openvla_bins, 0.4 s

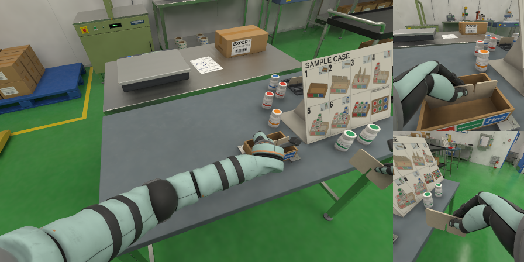R 433 90 449, -9 20 98, 97 -20 13, 0, tips 14 34 104, 18 42 105, 3 44 105. L 258 44 676, 65 25 72, 46 63 -63, 0, tips 14 -34 104, 18 -42 105, 5 -44 105. Base. Head 20 36. Camera 571, -5 -72 -69

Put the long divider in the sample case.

128 128 128 128 128 128 0 127 128 128 128 128 128 128 128 128 129 133 132 128 128 128 0 128 128 128 128 128 128 128 128 128 128 128 128 128 128
